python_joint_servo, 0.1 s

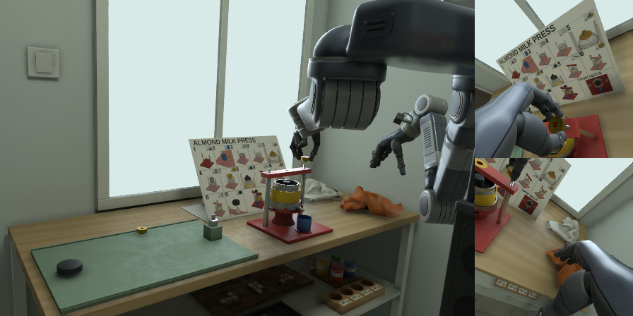R joints 36 27 -2 120 23 -113 -19, 416 -348 222, 0 0 -100, 100 0 0, 96, tips 15 -12 123, 21 106 124, 4 106 125, -13 107 122, -28 104 102. L joints -33 83 -58 26 21 -93 82, 597 -151 234, 0 0 -100, -87 -50 0, 21, tips 15 -26 124, 25 -60 126, 5 -63 125, -10 -43 56, -22 -42 51. Torso joints 574. Base. Camera -409 696 452, 85 -49 -18, -49 -87 6
right.servo_j([0.633, 0.476, -0.033, 2.089, 0.394, -1.976, -0.333])
right.gripper.move(0.096)
right.move_thumb(0.015, -0.012, 0.123)
right.move_index(0.021, 0.106, 0.124)
right.move_middle(0.004, 0.106, 0.125)
right.move_ring(-0.013, 0.107, 0.122)
right.move_little(-0.028, 0.104, 0.102)
left.servo_j([-0.584, 1.444, -1.006, 0.461, 0.361, -1.626, 1.437])
left.gripper.move(0.021)
left.move_thumb(0.015, -0.026, 0.124)
left.move_index(0.025, -0.060, 0.126)
left.move_middle(0.005, -0.063, 0.125)
left.move_ring(-0.010, -0.043, 0.056)
left.move_little(-0.022, -0.042, 0.051)
torso.move(0.574)
base.move(0.000, 0.000, 0.000)

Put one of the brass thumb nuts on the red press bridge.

left.servo_j([-0.593, 1.437, -1.005, 0.437, 0.357, -1.602, 1.439])
left.gripper.move(0.006)
left.move_thumb(0.017, -0.040, 0.120)
left.move_index(0.023, -0.052, 0.123)
left.move_middle(0.006, -0.057, 0.123)
left.move_ring(-0.011, -0.043, 0.056)
